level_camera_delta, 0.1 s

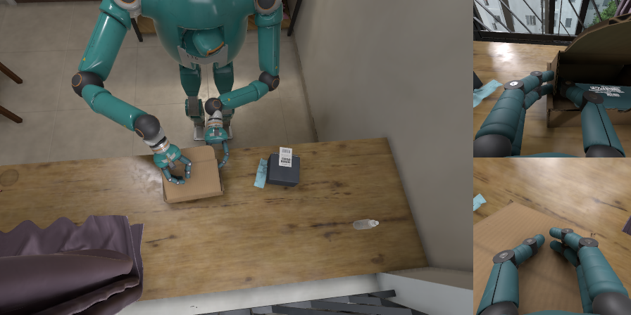R -156 852 217, 33 82 -47, -81 0 -58, 7, tips 0 -20 146, 12 4 146, -12 3 146. L -28 896 281, 10 23 -97, -99 0 -10, 0, tips 0 11 146, 12 -3 144, -12 -4 143. Base. Camera 1354, 5 94 33, 100 -5 0

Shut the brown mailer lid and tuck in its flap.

R500505502501500500496t500505500i500500500m500501501 L499499499500500500500t500487494i500510495m500505498 B500500500
